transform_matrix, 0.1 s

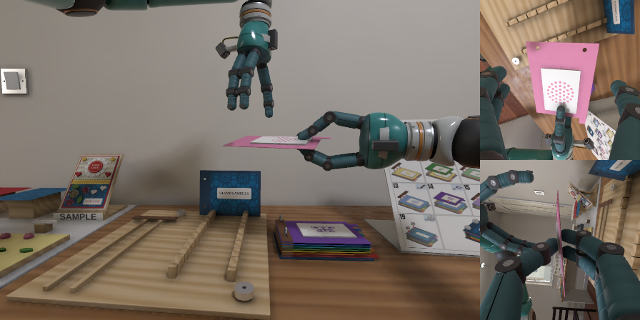R 586 203 214, -21 98 1, 16 4 -99, 0, tips 0 -9 145, 12 8 146, -12 8 146. L 565 297 280, 0 -1 -100, 99 13 0, 126, tips 0 73 146, 12 -72 147, -12 -71 147. Base. Head 36 4. Camera 172 53 212, 81 58 -8, 58 -81 0
right matrix: 0.965 0.156 -0.210 0.586 0.206 0.039 0.978 0.203 0.161 -0.987 0.006 0.214; gripper: 0.000; thumb: 0.000 -0.009 0.145; index: 0.012 0.008 0.146; middle: -0.012 0.008 0.146
left matrix: -0.133 0.991 0.002 0.565 0.991 0.133 -0.007 0.297 -0.007 0.002 -1.000 0.280; gripper: 0.126; thumb: 0.000 0.073 0.146; index: 0.012 -0.072 0.147; middle: -0.012 -0.071 0.147
base: 0.000 0.000 0.000
head: 0.620 0.077

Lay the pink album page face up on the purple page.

right matrix: 0.977 0.007 -0.214 0.586 0.214 0.005 0.977 0.203 0.008 -1.000 0.004 0.214; thumb: 0.000 0.003 0.140; index: 0.012 -0.001 0.143; middle: -0.012 -0.001 0.142
left matrix: -0.134 0.991 0.003 0.566 0.991 0.134 -0.008 0.298 -0.008 0.002 -1.000 0.265; index: 0.012 -0.071 0.147; middle: -0.012 -0.072 0.147
